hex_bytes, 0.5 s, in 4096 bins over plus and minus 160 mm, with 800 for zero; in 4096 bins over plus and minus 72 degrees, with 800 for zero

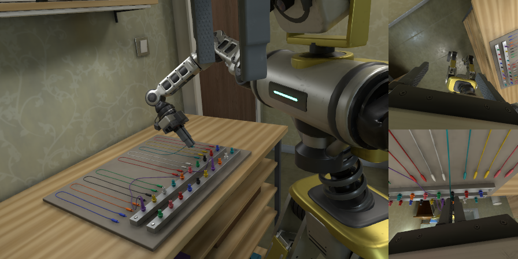R -55 424 978, 54 74 -40, 46 13 88, 6. L 27 44 308, 0 100 0, -29 0 96, 110. Base. Camera 1312, -3 36 93, 100 10 0

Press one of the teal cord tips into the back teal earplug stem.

7155277C78D888C2A8FFC800800800800800800000800800800
